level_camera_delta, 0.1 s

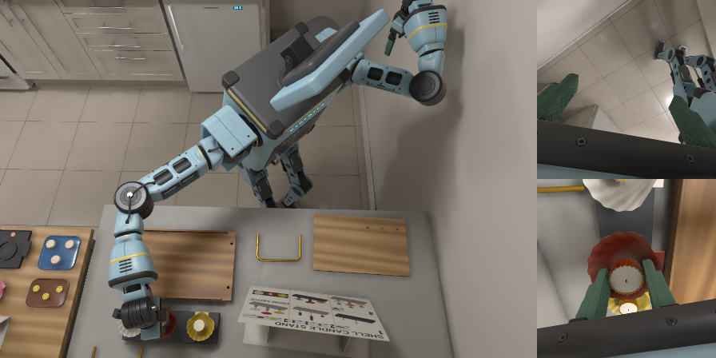R -357 1219 129, 0 100 0, -15 0 99, 39. L 455 1004 1061, -1 100 1, -73 0 -68, 110. Base. Camera 1378, -2 89 45, 100 2 0

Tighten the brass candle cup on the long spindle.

R500500500500501500511 L500500500
